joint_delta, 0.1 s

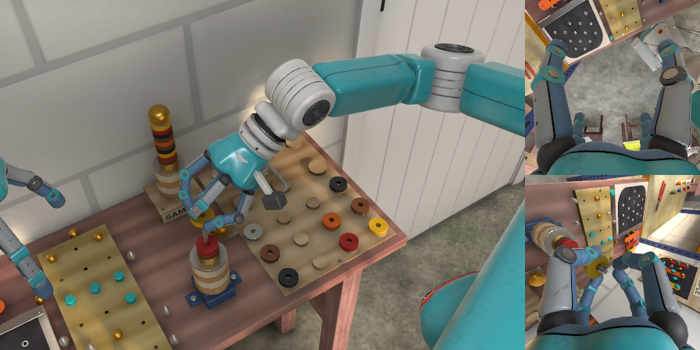R joints 63 35 -48 107 65 -62 56, 490 13 203, 32 67 -67, 84 12 53, 23, tips 0 -27 123, 9 0 116, 0 9 116, -28 0 123. L joints 118 58 -93 75 -60 98 -50, 508 249 374, 0 0 -100, 0 -100 0, 126, tips 0 73 123, 73 0 123, 0 -73 123, -73 0 123. Torso joints 440. Camera 109 336 819, 42 -52 -74, -79 -61 -2

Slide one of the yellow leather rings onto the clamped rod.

R471498475495473533490485t500514495i500500500m500500499r519500492 L499500500502500498501500 T501
